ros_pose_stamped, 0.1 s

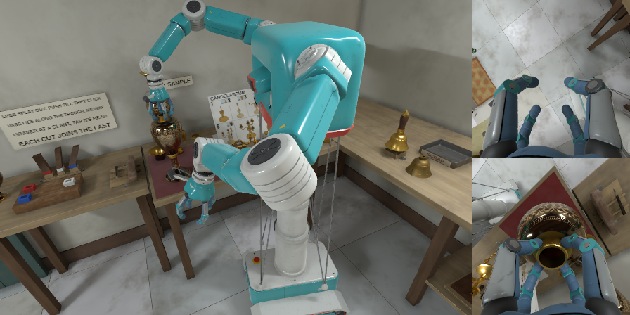R 514 -231 316, 0 0 -100, 36 -93 0, 36, tips 0 -26 122, 29 0 122, 0 23 122, -21 0 122. L 393 282 205, 34 -1 -94, 42 -90 16, 56, tips 0 35 123, 34 0 123, 0 -34 123, -34 0 123. Base. Camera 294 861 735, -6 -85 -53, -99 12 -9
right_pose: {position: {x: 0.5143, y: -0.2309, z: 0.3160}, orientation: {x: -0.983, y: -0.185, z: -0.002, w: 0.001}}
right_gripper: {position: 0.0359}
right_thumb: {thumb_x: 0.0000, thumb_y: -0.0265, thumb_z: 0.1218}
right_index: {index_x: 0.0286, index_y: 0.0000, index_z: 0.1224}
right_middle: {middle_x: 0.0000, middle_y: 0.0228, middle_z: 0.1222}
right_ring: {ring_x: -0.0215, ring_y: 0.0000, ring_z: 0.1218}
left_pose: {position: {x: 0.3934, y: 0.2823, z: 0.2048}, orientation: {x: 0.959, y: 0.224, z: 0.167, w: 0.043}}
left_gripper: {position: 0.0559}
left_thumb: {thumb_x: 0.0000, thumb_y: 0.0350, thumb_z: 0.1229}
left_index: {index_x: 0.0343, index_y: 0.0000, index_z: 0.1233}
left_middle: {middle_x: 0.0000, middle_y: -0.0343, middle_z: 0.1230}
left_ring: {ring_x: -0.0343, ring_y: 0.0000, ring_z: 0.1233}
base: {forward: 0.0000, left: 0.0000, turn_left: 0.000}

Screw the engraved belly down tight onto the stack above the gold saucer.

right_pose: {position: {x: 0.5127, y: -0.2277, z: 0.3146}, orientation: {x: -0.999, y: 0.053, z: -0.003, w: 0.000}}
right_gripper: {position: 0.0211}
right_thumb: {thumb_x: 0.0010, thumb_y: 0.0064, thumb_z: 0.0998}
right_index: {index_x: -0.0173, index_y: -0.0020, index_z: 0.0885}
right_middle: {middle_x: 0.0050, middle_y: -0.0182, middle_z: 0.0902}
right_ring: {ring_x: 0.0125, ring_y: -0.0020, ring_z: 0.0988}
left_pose: {position: {x: 0.3938, y: 0.2825, z: 0.2044}, orientation: {x: 0.959, y: 0.224, z: 0.167, w: 0.043}}
left_gripper: {position: 0.0560}
left_thumb: {thumb_x: 0.0000, thumb_y: 0.0351, thumb_z: 0.1229}
left_index: {index_x: 0.0342, index_y: 0.0000, index_z: 0.1234}
left_middle: {middle_x: 0.0000, middle_y: -0.0339, middle_z: 0.1233}
left_ring: {ring_x: -0.0342, ring_y: 0.0000, ring_z: 0.1234}
